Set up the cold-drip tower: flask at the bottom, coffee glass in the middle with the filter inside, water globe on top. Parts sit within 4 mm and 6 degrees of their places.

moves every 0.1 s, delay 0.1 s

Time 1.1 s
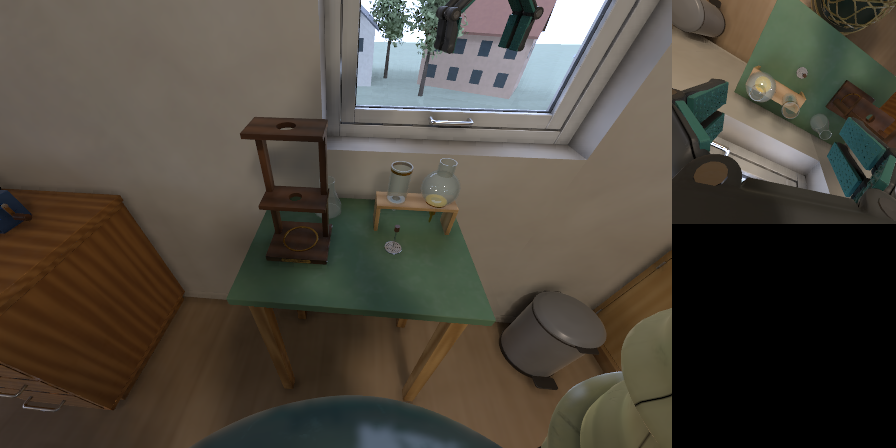C542 R561520383500600500401500484112e522454268

hold
R497503501499503501500
R493509503498506502495
R487518508497512504500
R480526511495519506496
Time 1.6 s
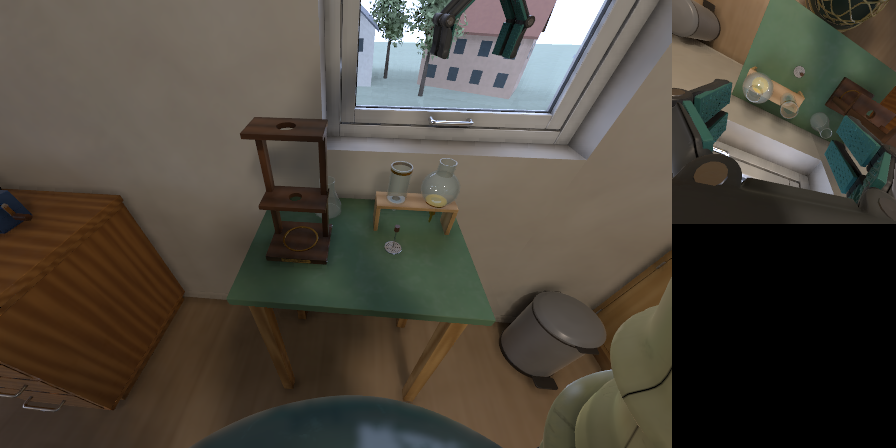C542 R558524385496600498400496494107e520455272

R475532514494523507500e498507524
R473536515493525508495e504506524
R473538515493527509500
R471538516493528510496
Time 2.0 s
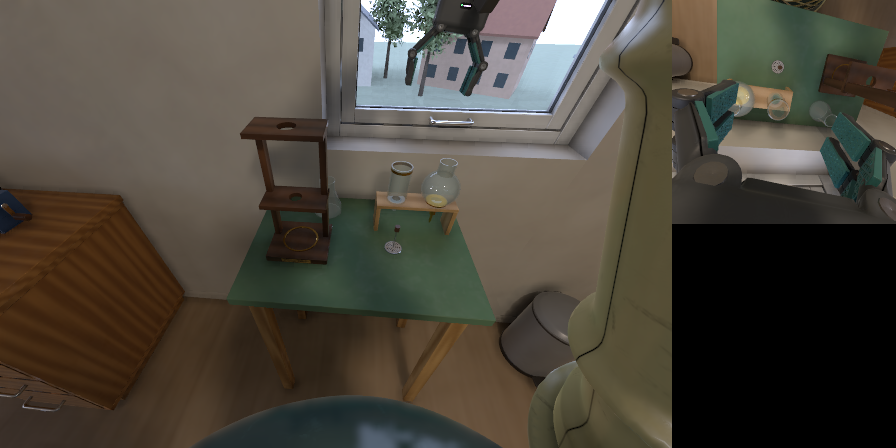C542 R546540391482598491407486533099e518459284

R469538517493528509500
R471538517493527509496e507506522
R472538516493527510500e511505520
R473538516494528510495
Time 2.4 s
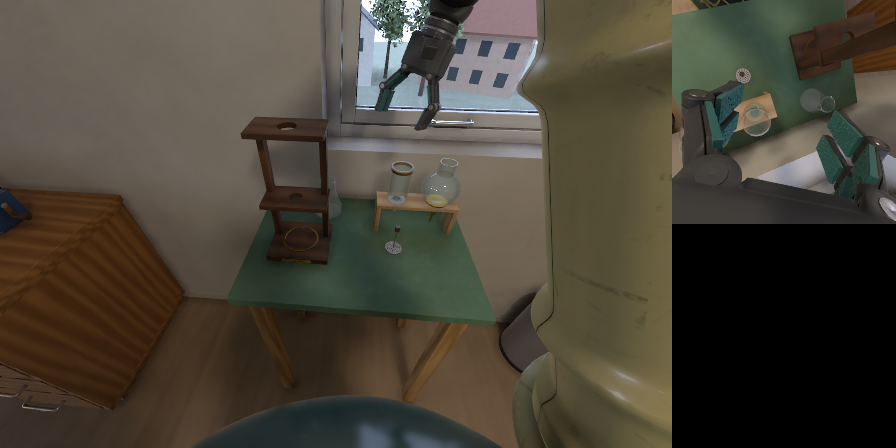C542 R533557398465593491431481570091e519464295

R470538517494528509500e497511519
R469538517493528509496e509506518
R472537516493528509500e508506518
R474537516494528510496e498510517
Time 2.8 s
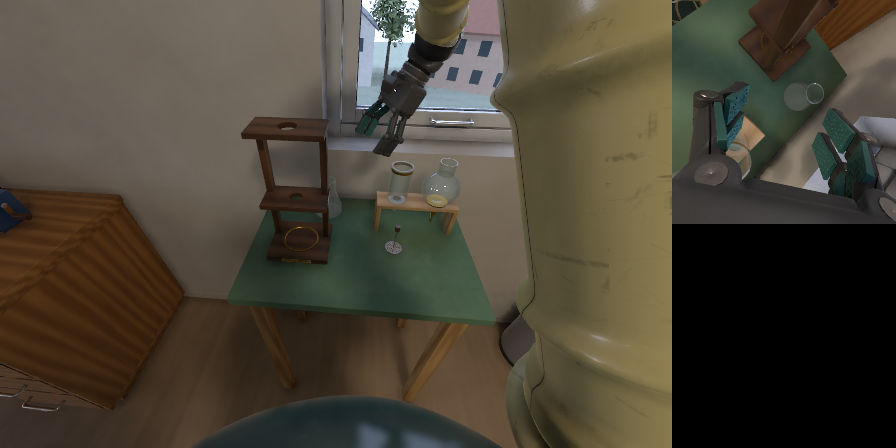C542 R521574406450587499469484594082e519468303

R471539517494528509500e506509517
R469538517494528509496e512507517
R474535516494527509500
R477532514494524508500
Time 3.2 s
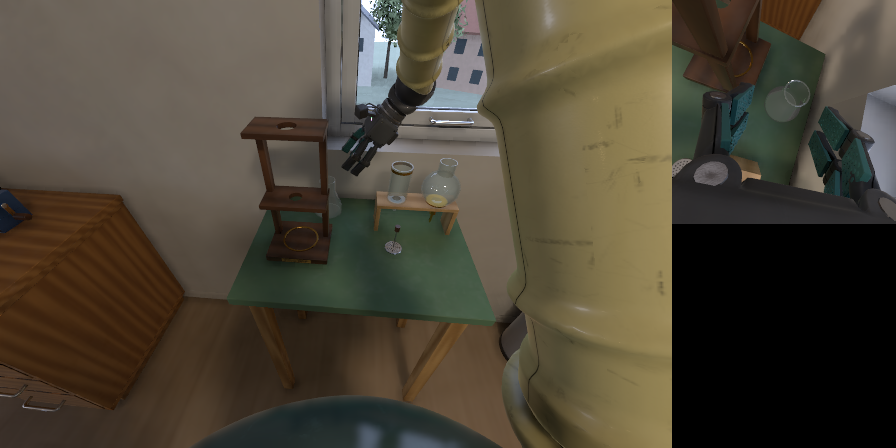C542 R508591413441580513512493599073e520472311

R479526511496519506500
R485518508498514504500
R493510505499509503500
R497503502500503501503
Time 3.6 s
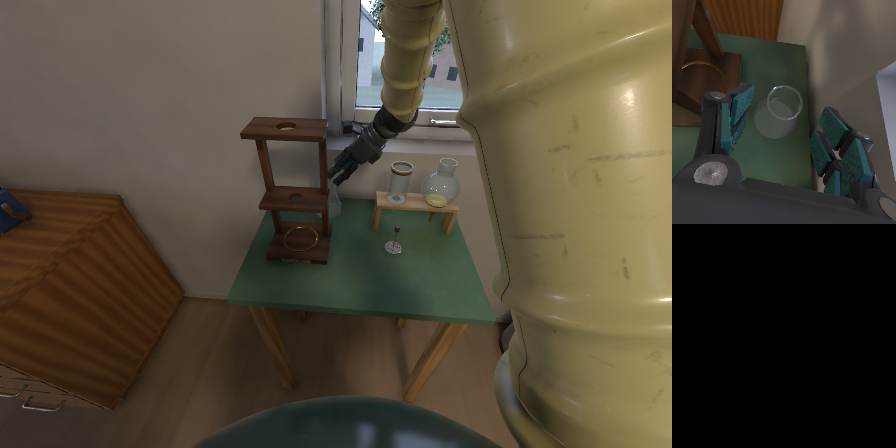C542 R502600417439577522534500594073e519475315

R499500500500500500503
R500499499500500500496
hold
hold
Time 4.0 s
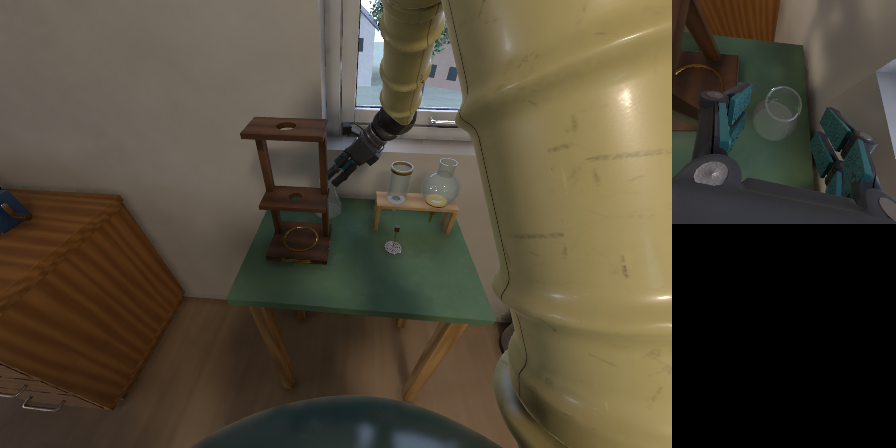C542 R502600417439576522535501594072e520475315

hold
R497503501
R494508502e509501506
R489514504e516502510
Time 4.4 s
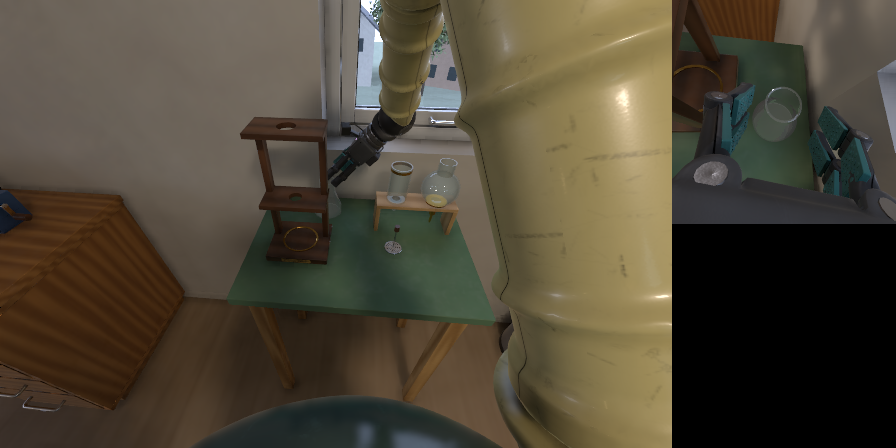C542 R501601418439577522535500594072e521476317

R487518505501500501500
R485520505
R484518505
R488514504
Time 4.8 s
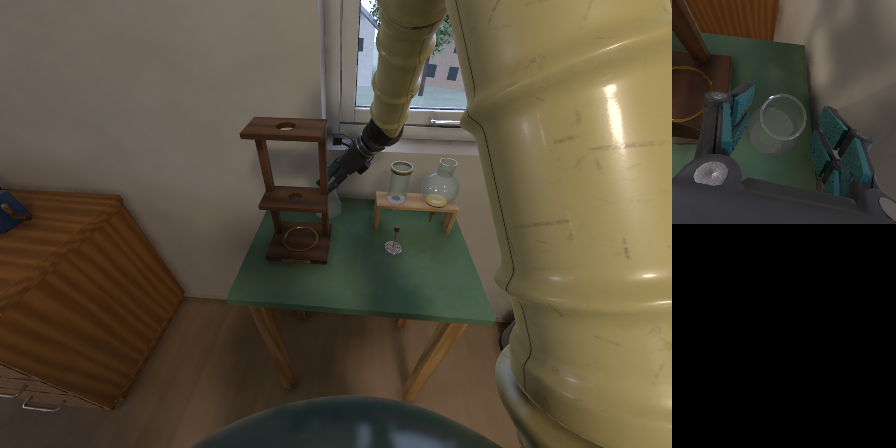C542 R494610420439576522534500594072e523480322

R493509503
R497504501
hold
hold
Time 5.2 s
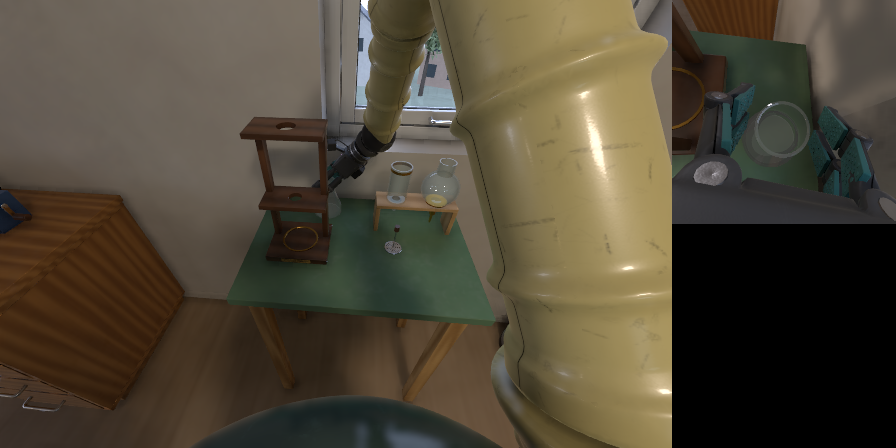C542 R492612421439576523535500594072e523481324

R500499500500500500471
hold
hold
R500500499
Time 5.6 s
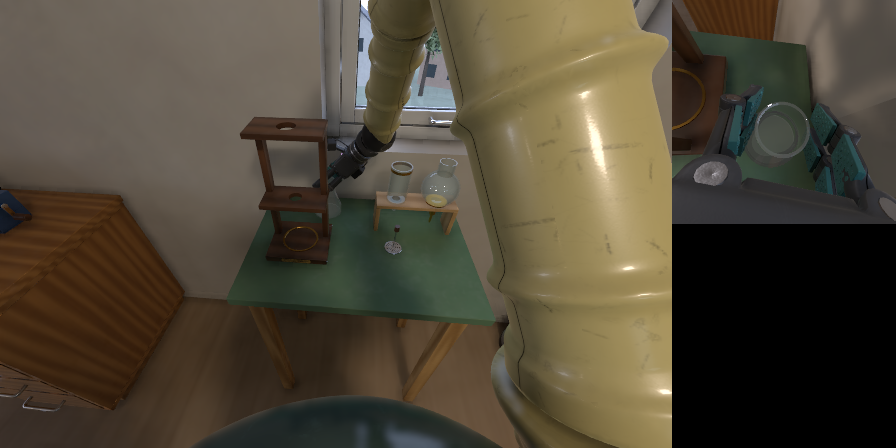C542 R492612421439576523535500594047e523481324

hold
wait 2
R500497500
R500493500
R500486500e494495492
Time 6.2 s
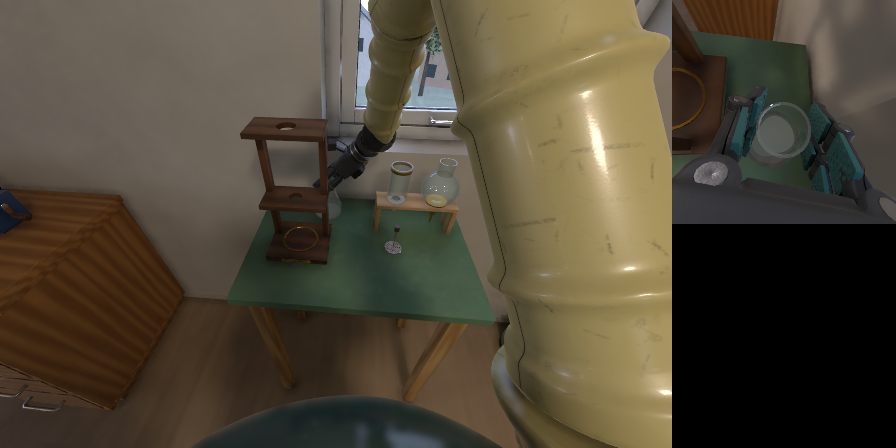C542 R492611421439576523535500594048e523480323

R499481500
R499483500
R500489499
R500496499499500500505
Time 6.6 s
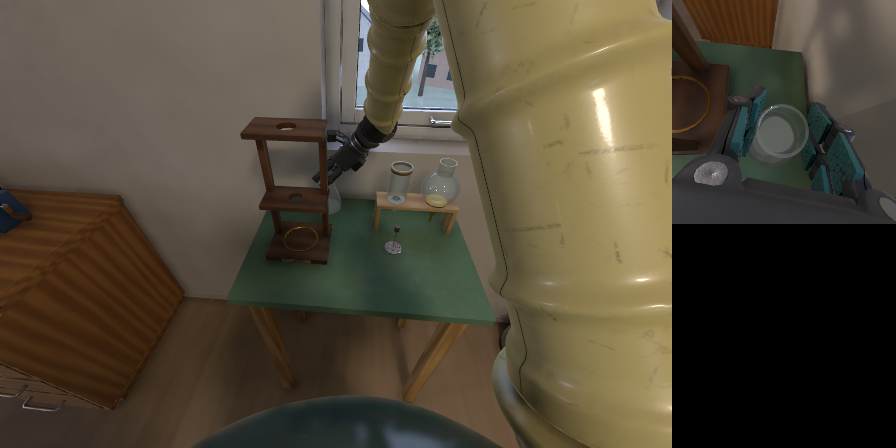C542 R492605421439576523535500594049e521478320

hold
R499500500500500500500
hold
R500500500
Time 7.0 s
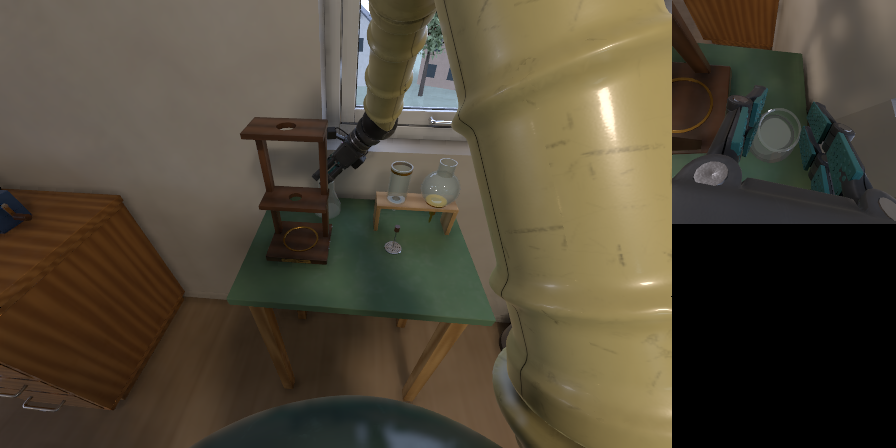C542 R492604421439576522535501594048e520478319

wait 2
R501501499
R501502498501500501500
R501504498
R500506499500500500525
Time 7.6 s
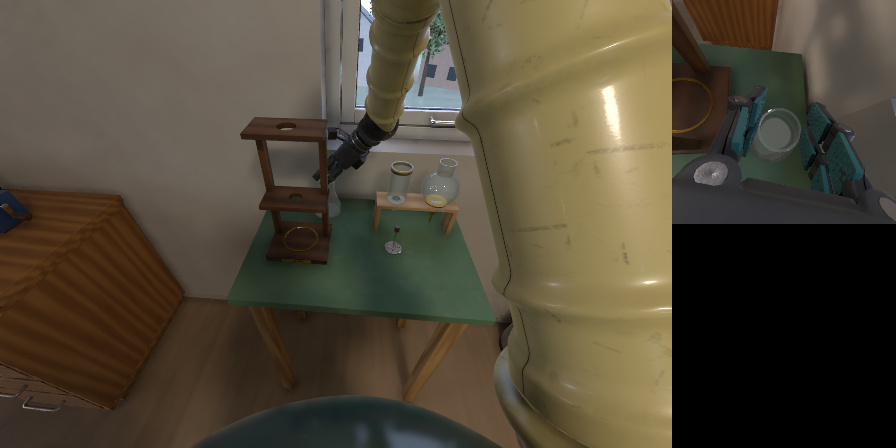C542 R493604421438575523535500594048e522478320

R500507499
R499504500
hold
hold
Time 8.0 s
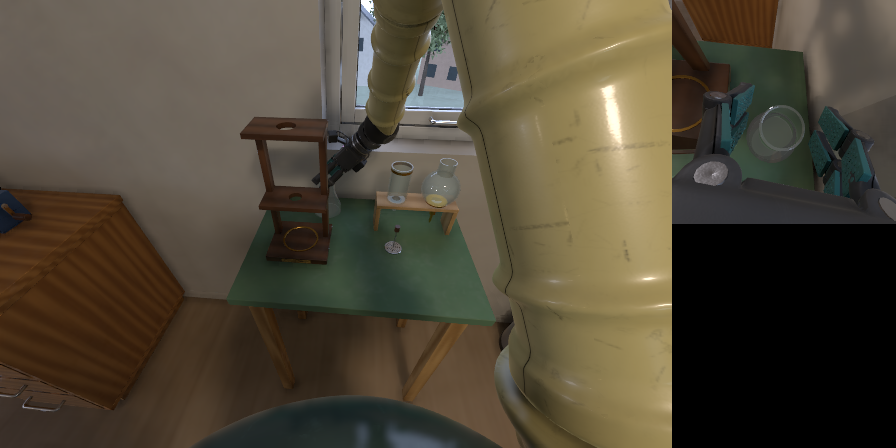C542 R493606420438575523535500594073e522478320

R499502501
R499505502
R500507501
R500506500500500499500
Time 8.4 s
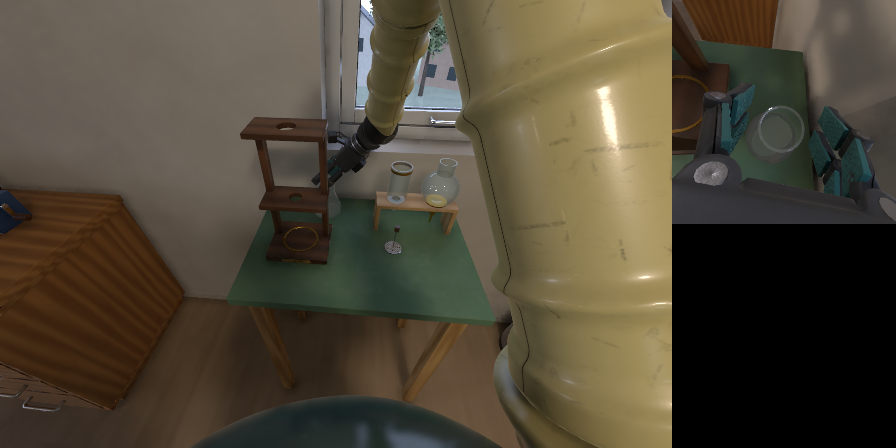C542 R492607421438575523535500594073e523479322

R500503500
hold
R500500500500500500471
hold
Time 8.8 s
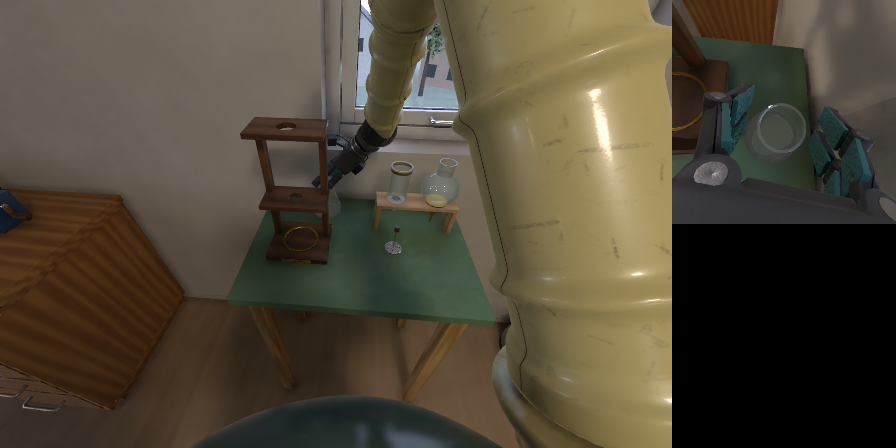C542 R492609421439576523535500594073e522480322

hold
hold
hold
hold
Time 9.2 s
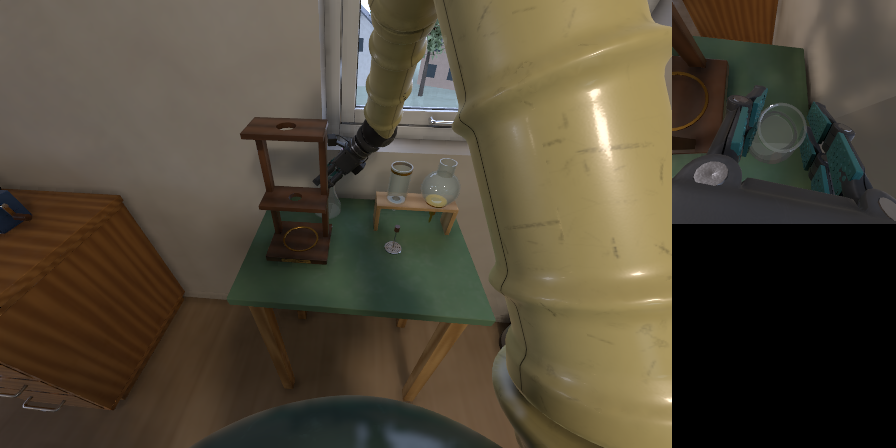C542 R492609421439576523535500594048e522480322

R499499500
R499496500
R500492500
R500486499e496495492
R500482499e495494490
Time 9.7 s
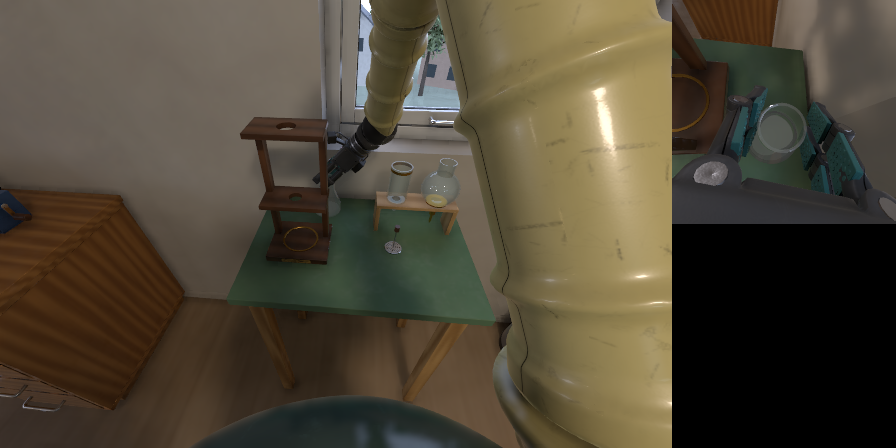C542 R492605421439576523535500594048e521478320

R500484499e497495491
R500489500
hold
R500498500
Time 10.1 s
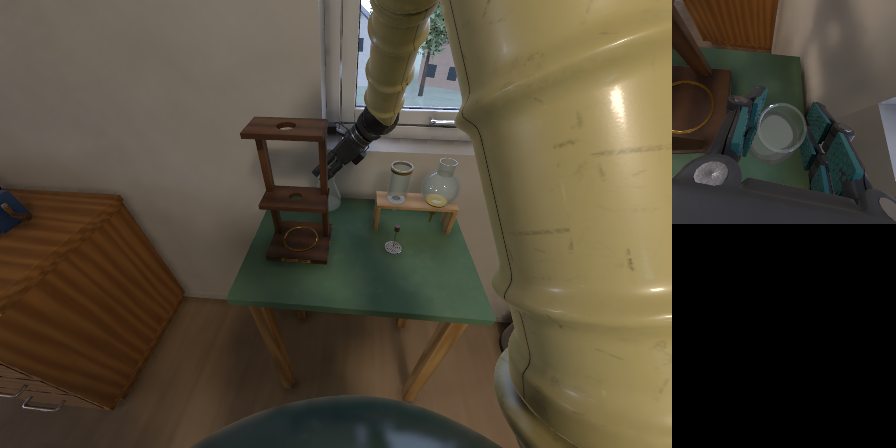C542 R492600421439576523535500594048e520477317

hold
hold
R505496495500499500500
R511492489500498500500
R519486480500495500500
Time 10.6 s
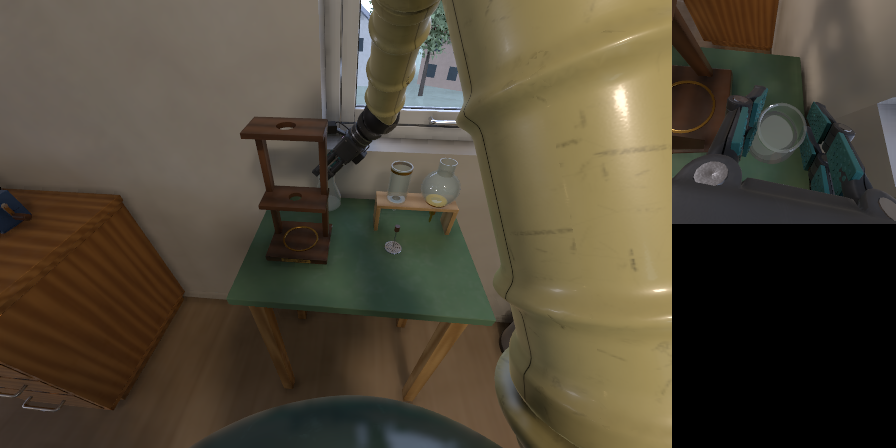C542 R494599419439576522534500594048e522475315

R525483471500492500500e516483483
R528484462499490500500e518482481
R527488456499488500500e521483481
R524495452499485500500e521486483
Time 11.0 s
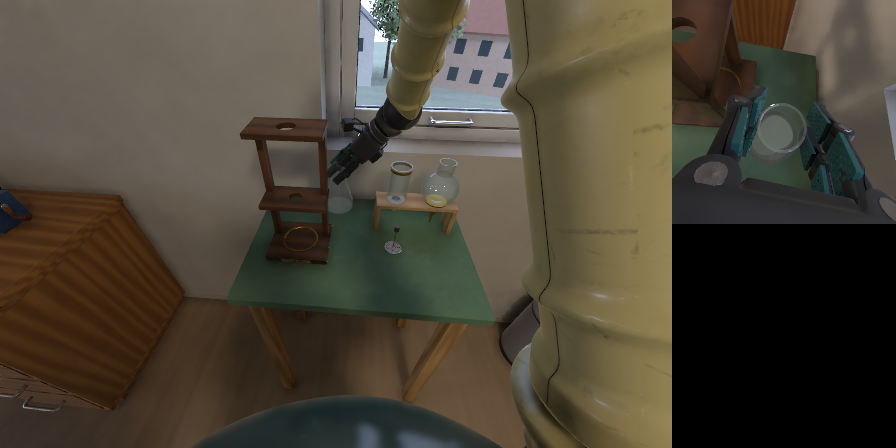C542 R505593406436576515522500597048e531467307

R520501451499483500500e520490487
R515508449499482500500e517492491
R511513448499481500500e514494494
R508514447499481500500e511496495
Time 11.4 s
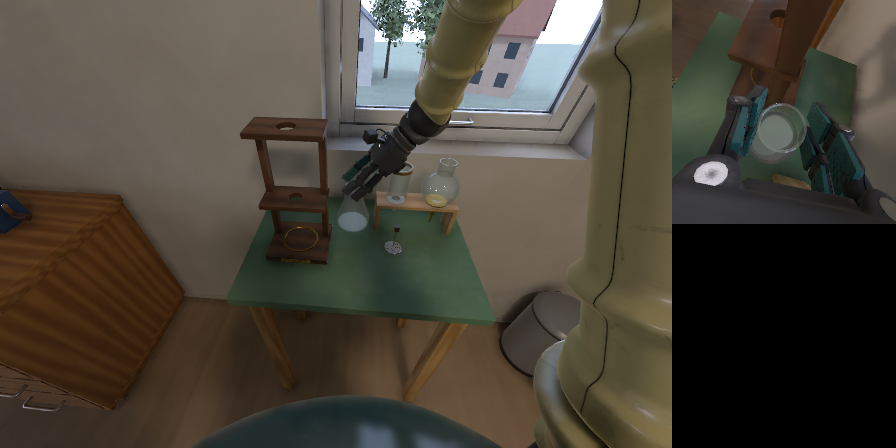C542 R513595384435576498498500600048e539463302

R507513448499481500500e508496494
R505511449499481500500e506496493
R504509453499483500500e503497493
R502506466499488499500e500497494
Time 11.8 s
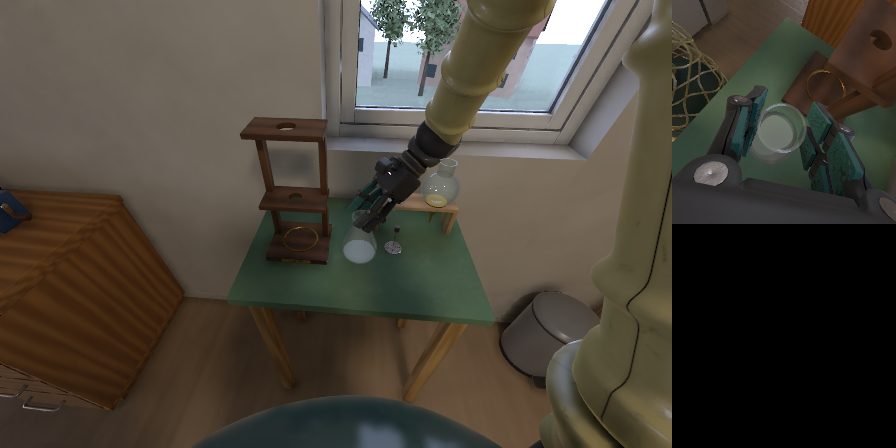C542 R516601361437576480471500596048e542461299

R501503478500492499500e499498496
R500501490500495500500e499500499
hold
hold
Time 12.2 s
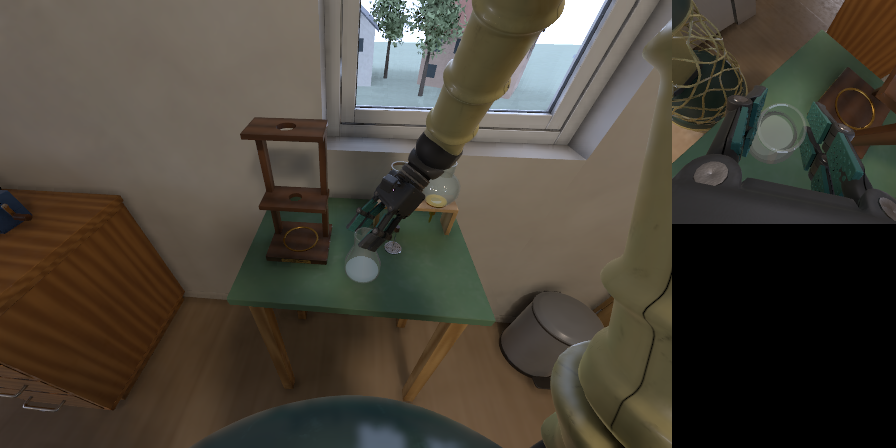C542 R516602353440576474461501592048e542461298

hold
hold
hold
R500505500
R500510500500498500500
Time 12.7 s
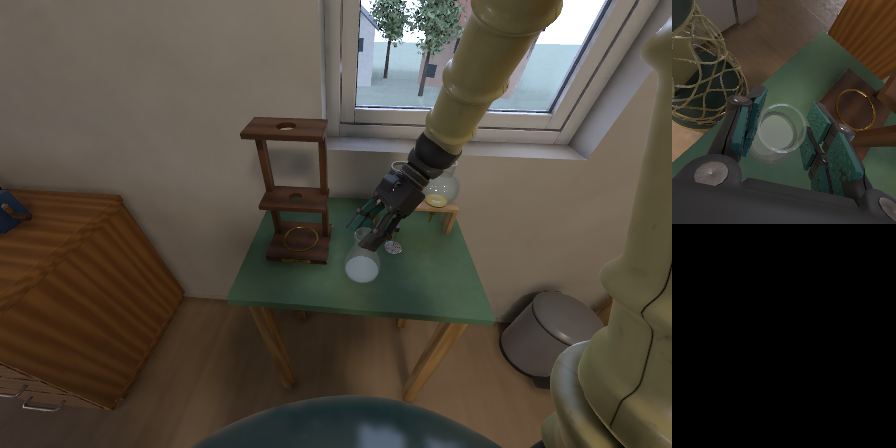C542 R516602354440576474461501592048e542461299

R500513501
R500513501500498500500
R500511500
R500507500
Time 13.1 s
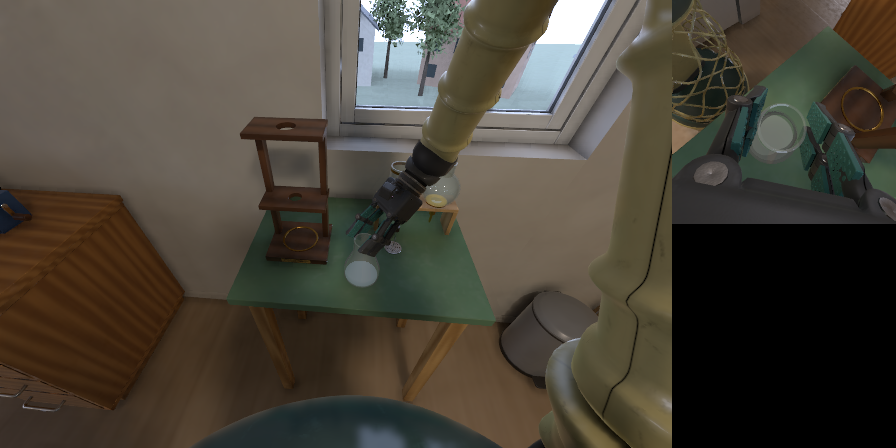C542 R516608354441576472458501591048e543464304

R500504500
hold
hold
R500504500501500499524
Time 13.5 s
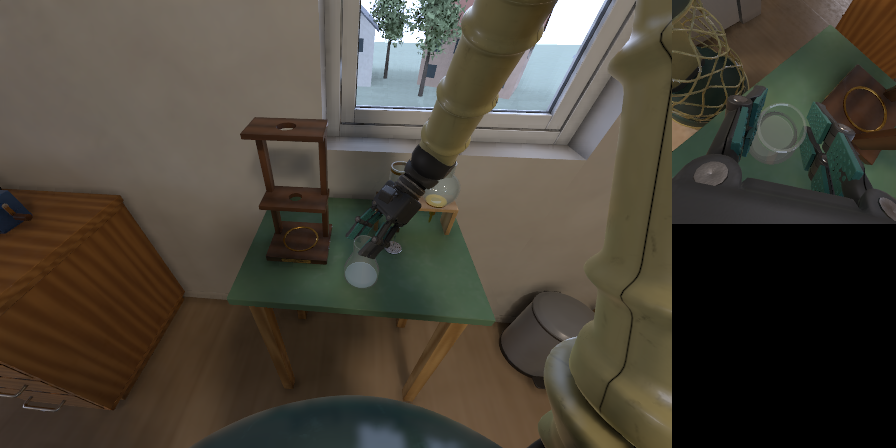C542 R516609354441575472458501591048e543464305

hold
R500501500500500500500
R500499500
R502497501
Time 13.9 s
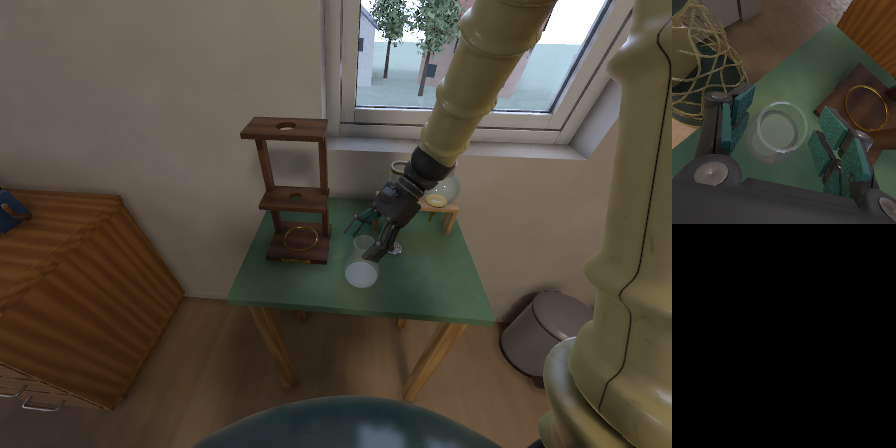C542 R516610354441576472458500591072e543464305

R506492503
R512482505
R519471508499498499500e501492485
R520461509497491498500e494493485
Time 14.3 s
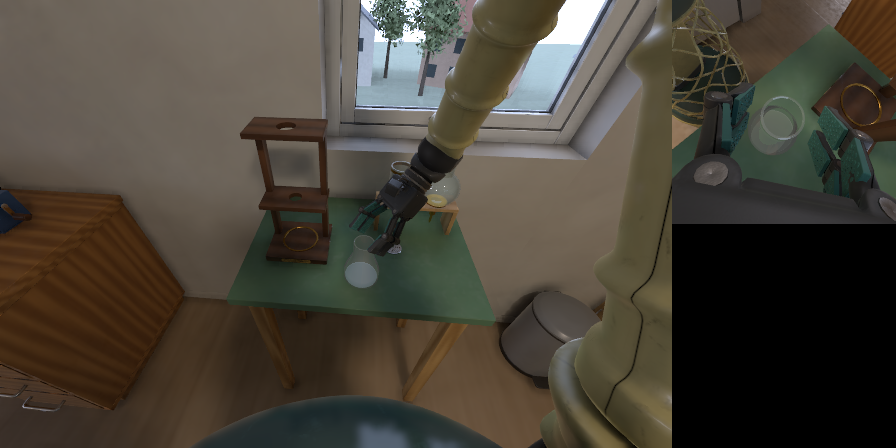C542 R522602356442576471457501590072e544462301

R515454506493482496500e487496489
R511451503491475494500e483499493
R508451501490472494500e483501497
R506452498489471494500
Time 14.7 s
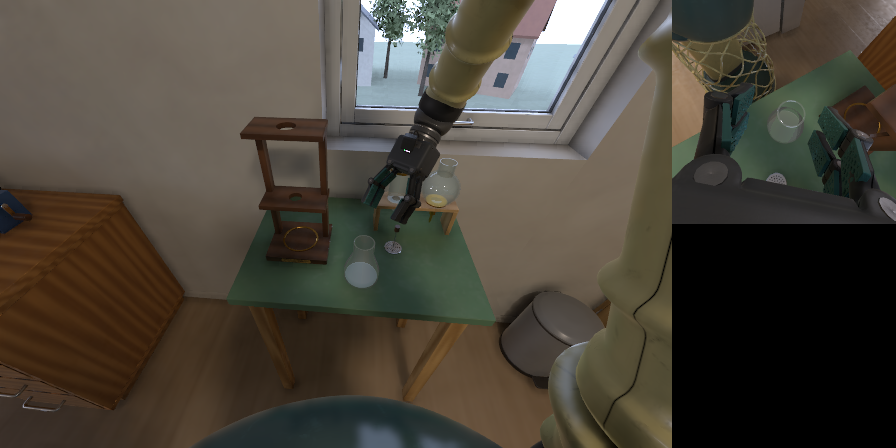C542 R528581358461575446430514570072e538460296

R504454496488470493500
R503457494488470493500
R501460492488470494500
R499464489489471494500
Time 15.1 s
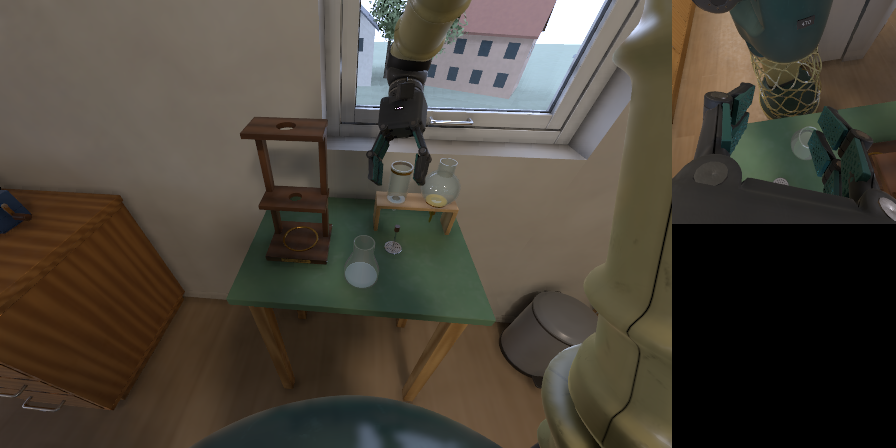C542 R529562355498567426409530530072e533460295

R497467486489471493500
R493472482488471493500
R490478479488471493500
R486486473489470494500
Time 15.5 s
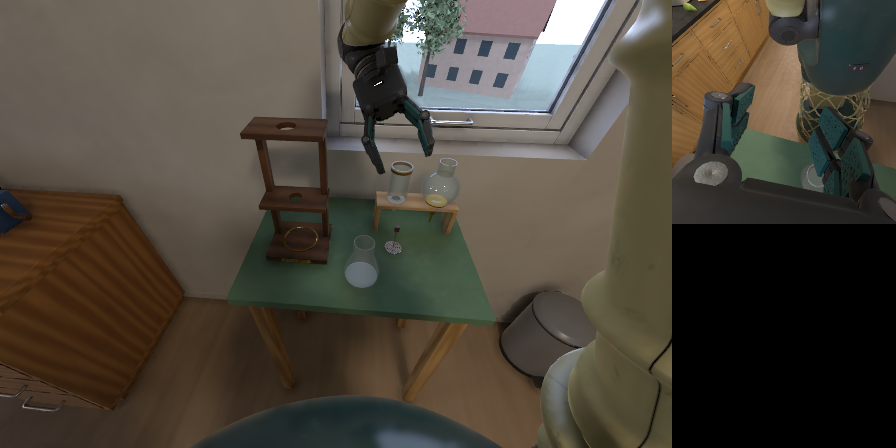C542 R527550348537553424410540484072e527459289

R481493466489471494500
R478502463489472493500
R476512465489472493500e490499488
R478521472490472494500e499501504
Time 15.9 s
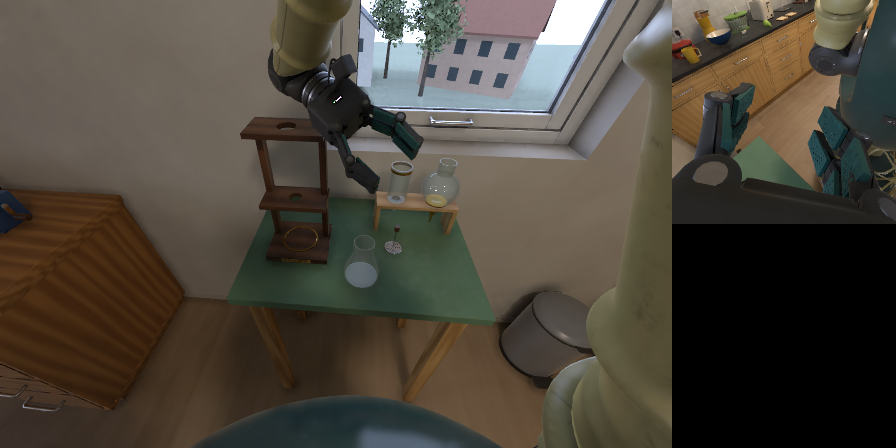C542 R518550332573536442432542441072e521457280

R482528481490472495500e492505510
R484533489489472494500e481510514
R485536496490472494500
R488540503490473495500
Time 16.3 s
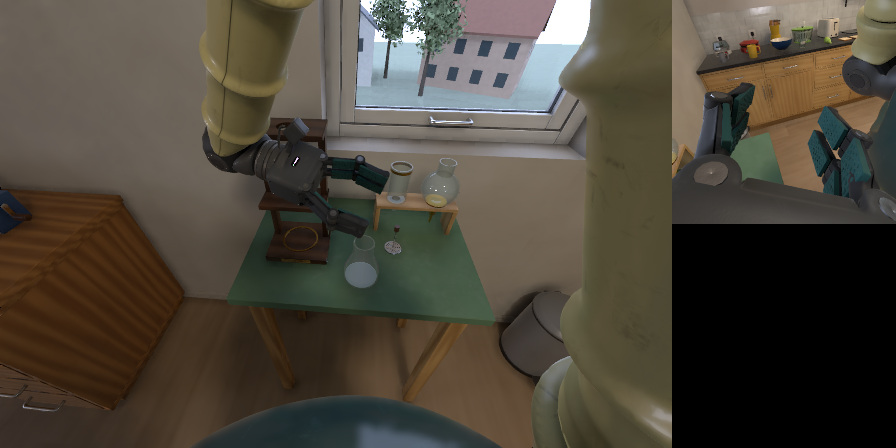C542 R510564327594521475468535412072e514462285

R491542508490473495500e482521534
R492543512490473495500e493525547
R494542515491475495500e496528550
R495542516492476495500e495531549
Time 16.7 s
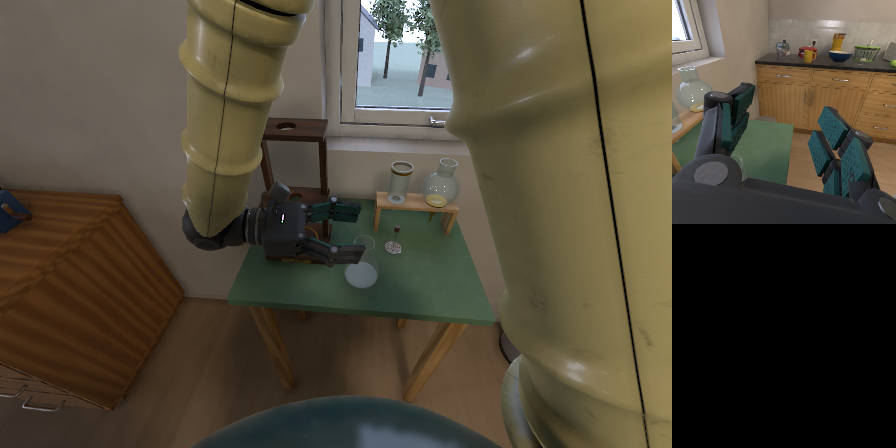C542 R507583331599512512510522403072e507473303

R495541517492476496500e492532542
R496541519492477496500e491532538
R497540519492478496500e488531531
R498538519493480496500e484527521
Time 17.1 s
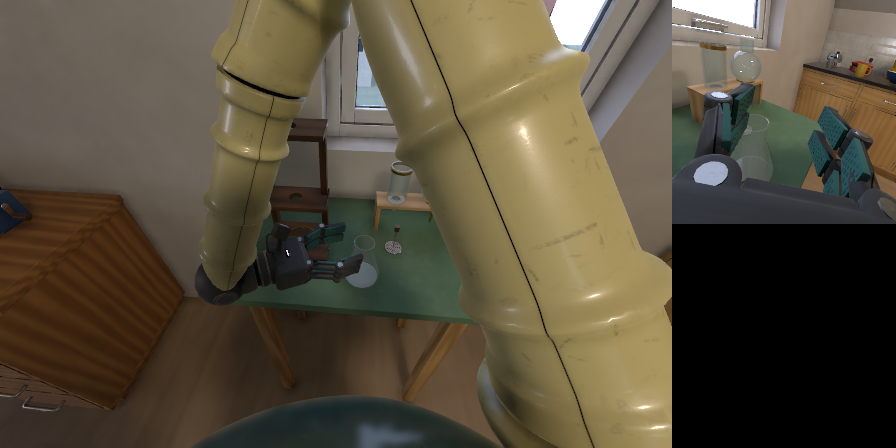C542 R505602339589508544544508411072e503487320

R498531516494484497500e486521513
R499521511496488498500e491514508
R501511506498493499500
hold
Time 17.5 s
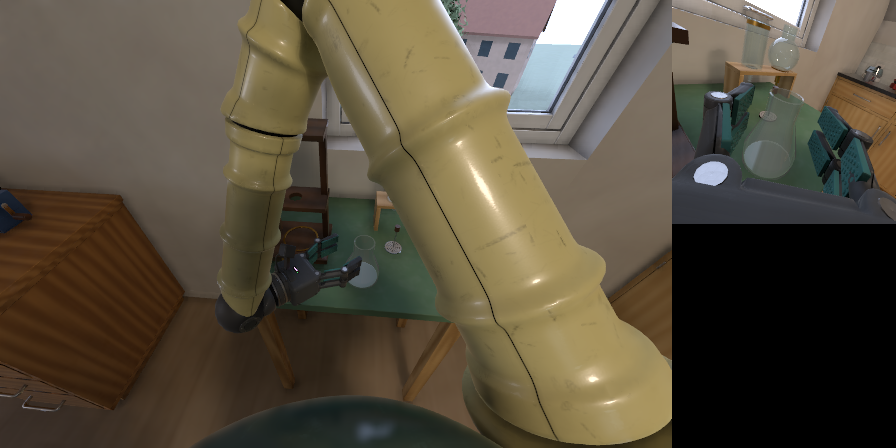C542 R504612345580508560560501420072e497494325

hold
hold
hold
hold
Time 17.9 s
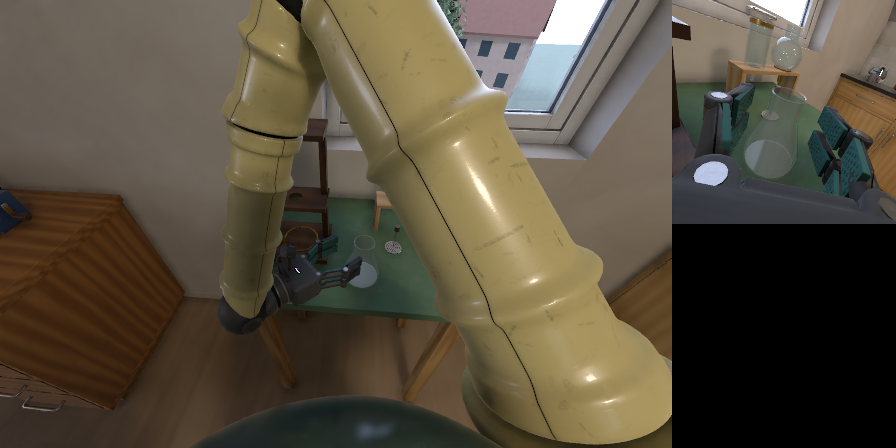C542 R504612345580509560560501420072e498494325

R500499501
hold
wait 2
R503503501
R508506503
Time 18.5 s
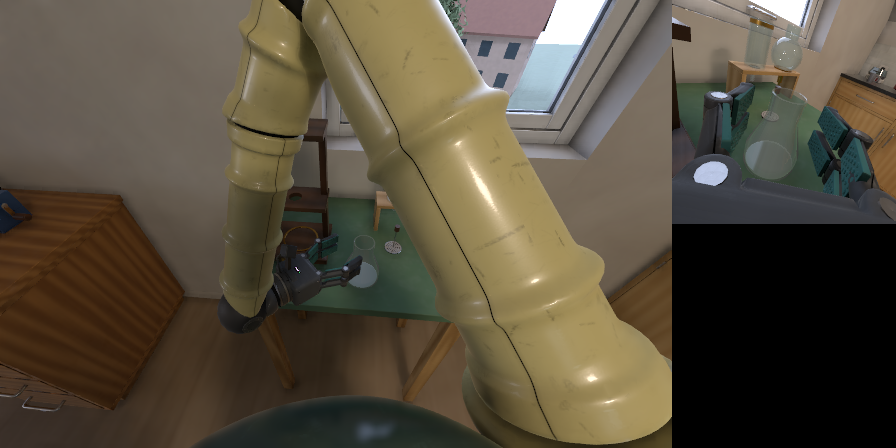C542 R504612345580509560560501420072e498494325

R514508507499501500500
R518508510
R520507513e512503511
R520504514e514501511
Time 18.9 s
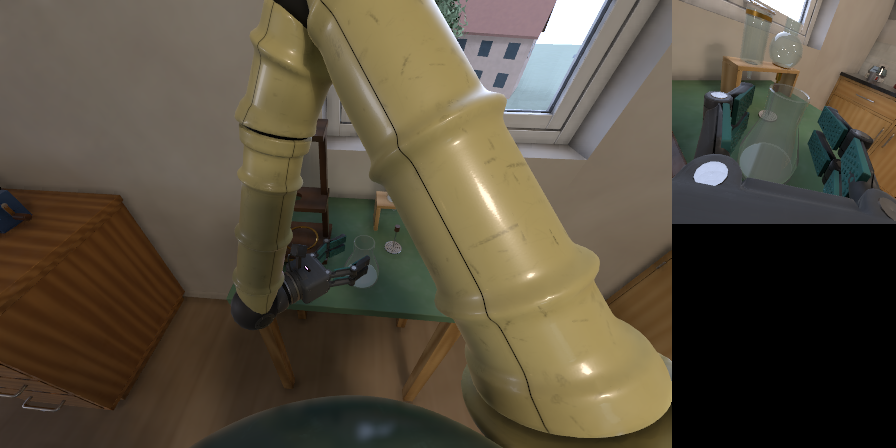C542 R511615349580509559559500420072e501496329

R516501511e511499506
R510500507e507499503
hold
hold
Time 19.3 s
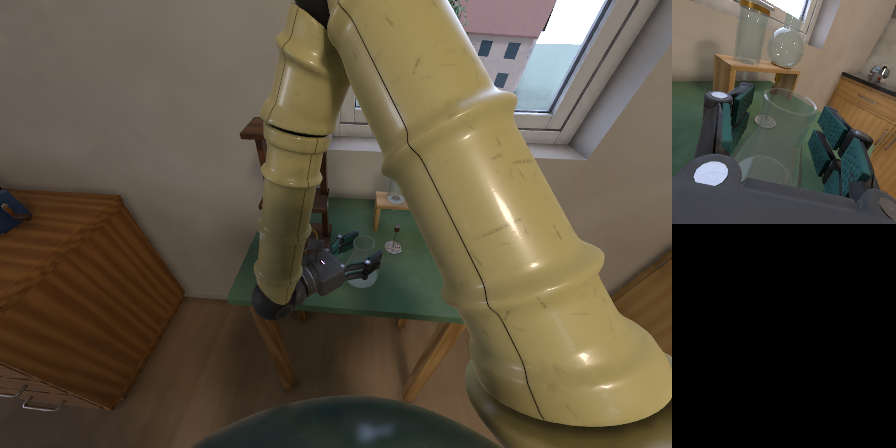C542 R517616353580509559559500419072e504496331

R500500500500500500472
hold
hold
hold
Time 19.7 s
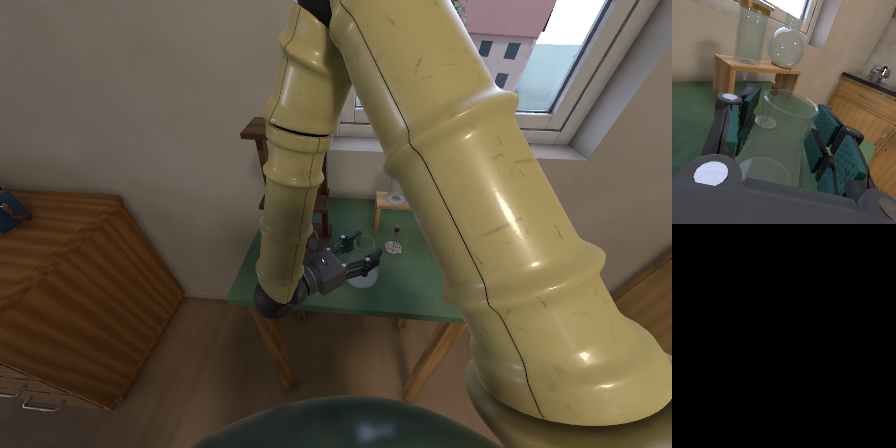C542 R517616353580509559559500420056e504496331

hold
R500497500
R500492500
R500486499
R500482499
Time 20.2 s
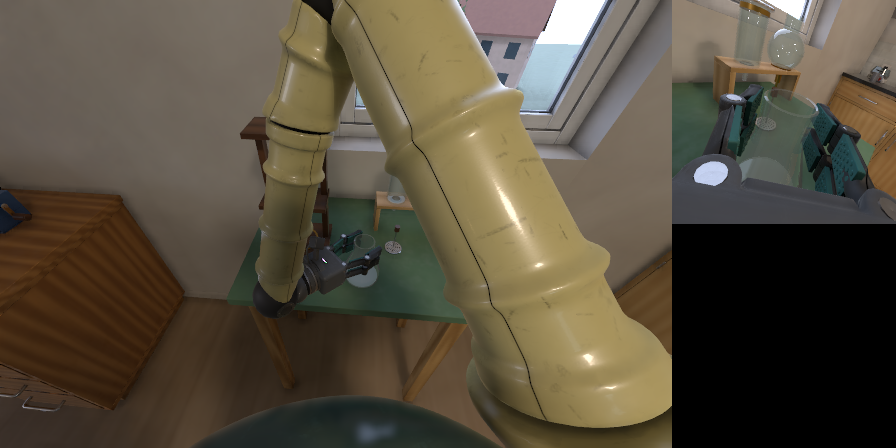C542 R517614353580509559559500419056e506493328

R500485499e510488493
R500490500
R500495501
hold
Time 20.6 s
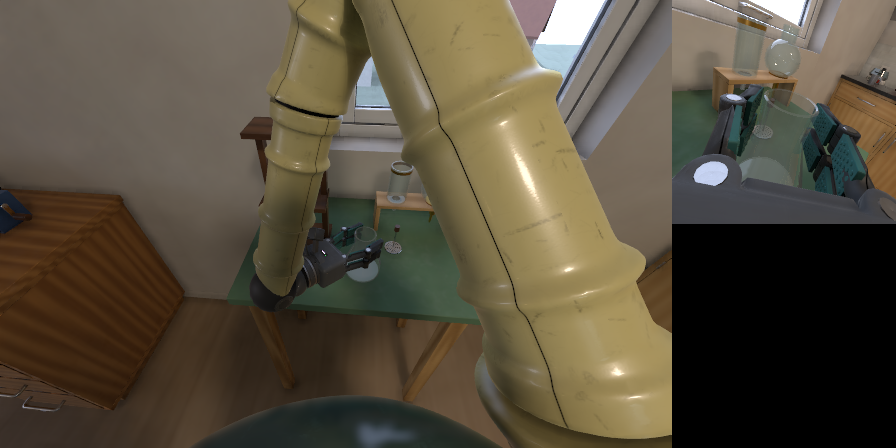C542 R517608353580509559559500420056e509489326

hold
hold
R494499500500498500500
R486497501500495500500
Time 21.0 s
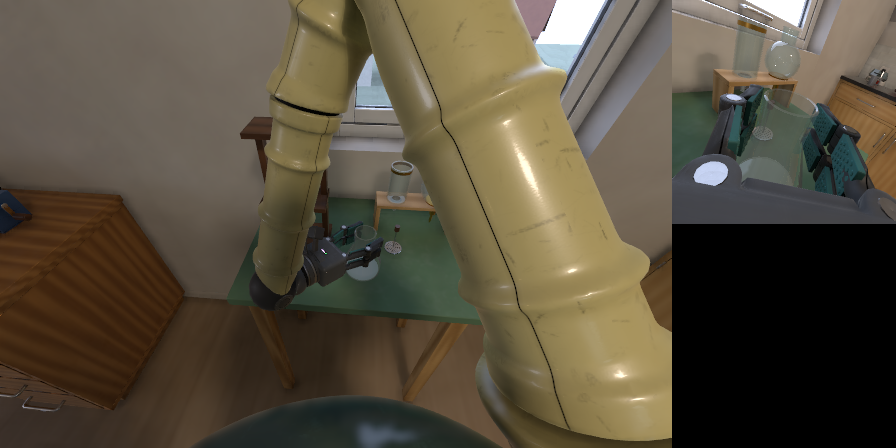C542 R517608353580509559560500420056e508489326

R475495501500491500500e490498492
R465495502500487500500e487497490
R458495503500485500500e486499490
R454496503500483500500e491502496
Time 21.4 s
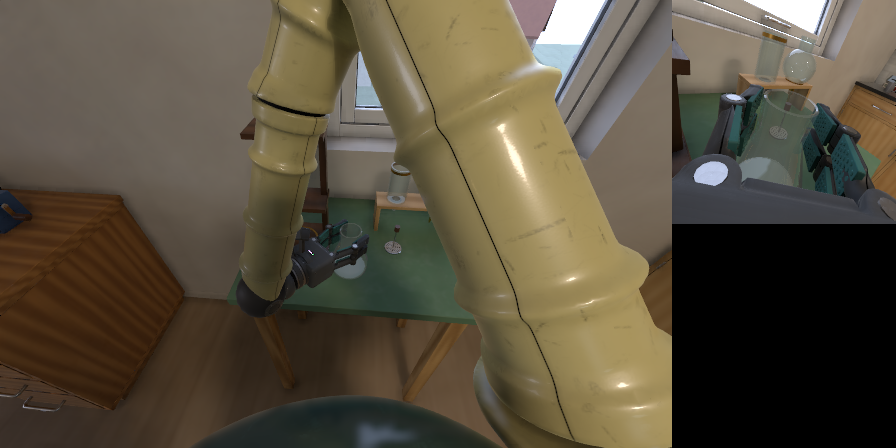C542 R504607354570509571571500430056e503488322

R453498504500482500500e492505499
R454501504500483500500e491508502
R455503504500483499500e493511506
R459505504500485499500e493511507
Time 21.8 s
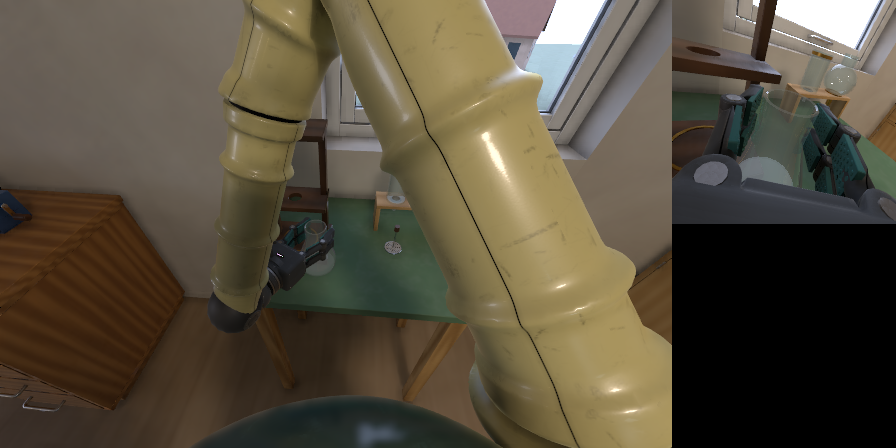C542 R484606356550509586586501450056e500491323

R471504504500489500500e493507503
R483502503500493500500
R492501501500496500500
hold
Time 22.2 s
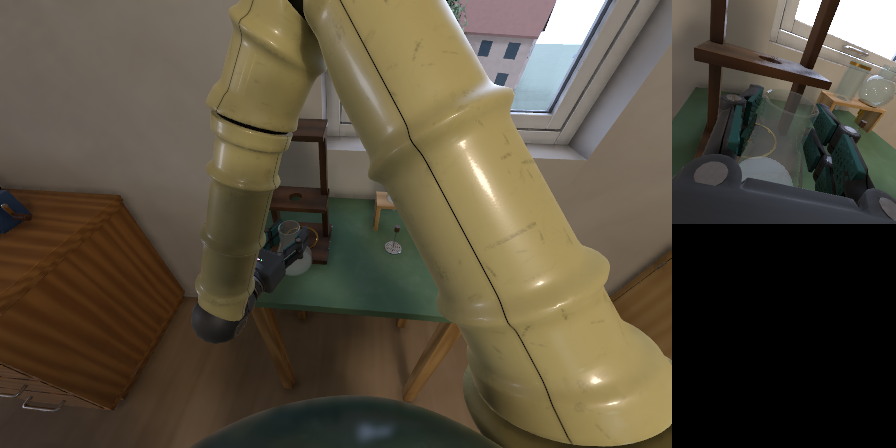C542 R473608357537509592593500463056e497493323

hold
hold
R501502507
R502504515
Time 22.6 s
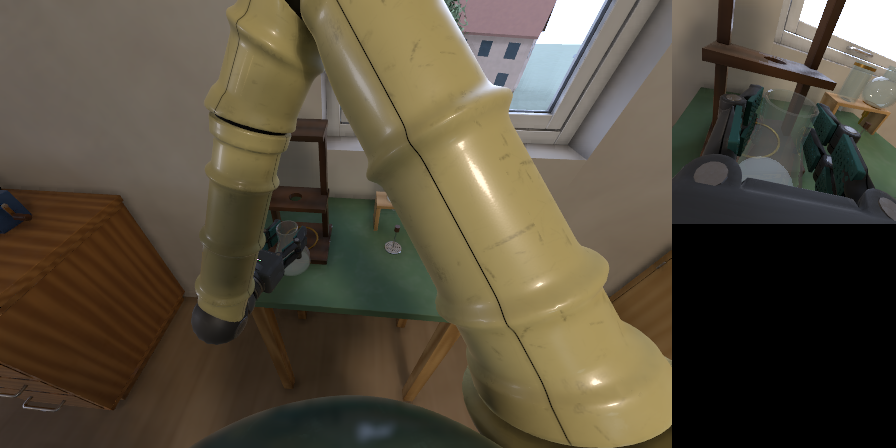C542 R473608358537509593593500463056e497493324

R502504524e507504508
R502503529e511503510
R503501532e512502509
R504500532e511500508
